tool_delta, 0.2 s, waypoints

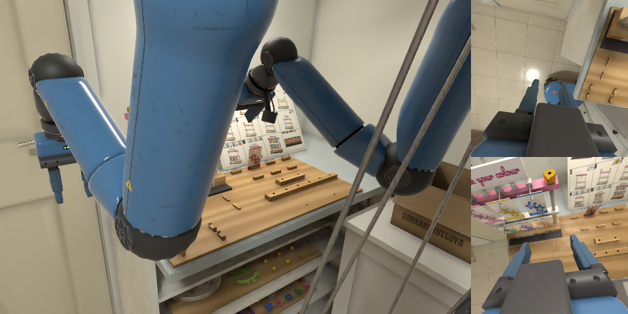R 5 217 811, -38 74 55, 83 0 56, 80. L -307 303 557, -8 99 9, 82 2 57, 42. Base. Camera 483, 1 37 93, 100 -2 0

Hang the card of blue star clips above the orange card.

R492503493500501500499 L501500500500500500500 B500500500
